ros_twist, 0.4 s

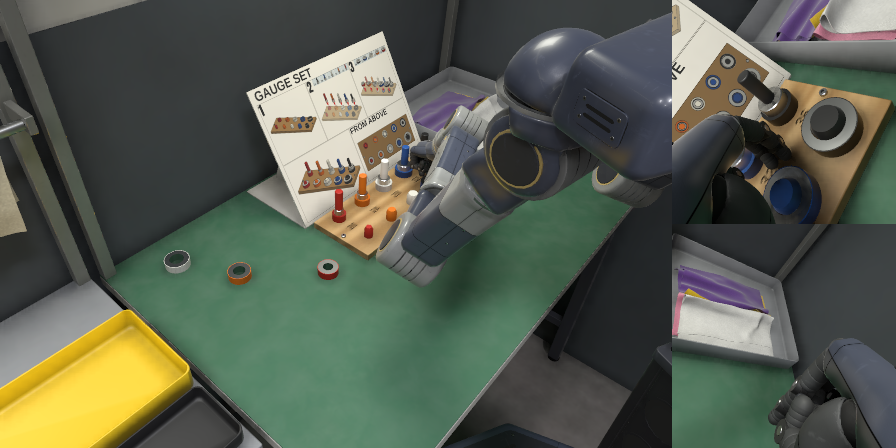R 450 -299 1092, 9 0 -100, 100 -4 9, 0, tips 21 44 80, 17 48 124, 6 43 74, -10 40 66, -22 39 60. L 548 41 872, 3 1 -100, -100 7 -3, 67, tips 15 -6 124, 24 -87 125, 6 -88 125, -10 -41 62, -22 -40 56. Base. Camera -311 602 1602, 71 -27 -65, -36 -93 0

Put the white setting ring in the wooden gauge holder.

right_twist: {linear: {x: 0.000, y: 0.000, z: 0.000}, angular: {x: 0.00, y: 0.00, z: 0.00}}
right_gripper: {position: 0.000}
right_thumb: {thumb_x: 0.000, thumb_y: 0.000, thumb_z: 0.000}
right_index: {index_x: 0.000, index_y: 0.000, index_z: 0.000}
right_middle: {middle_x: 0.000, middle_y: 0.000, middle_z: 0.000}
right_ring: {ring_x: 0.000, ring_y: 0.000, ring_z: 0.000}
right_little: {little_x: 0.000, little_y: 0.000, little_z: 0.000}
left_twist: {linear: {x: 0.000, y: 0.000, z: 0.041}, angular: {x: 0.00, y: 0.00, z: 0.00}}
left_gripper: {position: 0.067}
left_thumb: {thumb_x: 0.000, thumb_y: 0.000, thumb_z: 0.000}
left_index: {index_x: 0.000, index_y: 0.000, index_z: 0.000}
left_middle: {middle_x: 0.000, middle_y: 0.000, middle_z: 0.000}
left_ring: {ring_x: 0.000, ring_y: 0.002, ring_z: 0.007}
left_little: {little_x: -0.001, little_y: 0.000, little_z: 0.005}
cmd_vel: {linear: {x: 0.000, y: 0.000}, angular: {z: 0.000}}
